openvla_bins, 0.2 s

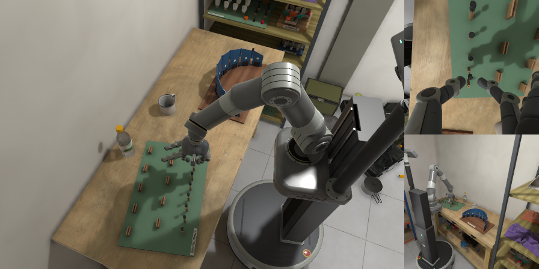R -39 112 1394, -9 54 84, -99 -17 0, 25, tips 0 -26 176, 30 125 156, 0 23 178, -30 125 157. Base. Camera 1338, 0 -55 -83

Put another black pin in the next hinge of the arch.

128 134 137 128 128 128 30 128 131 128 128 128 128 128 124 128 128 128 128 128 128 128
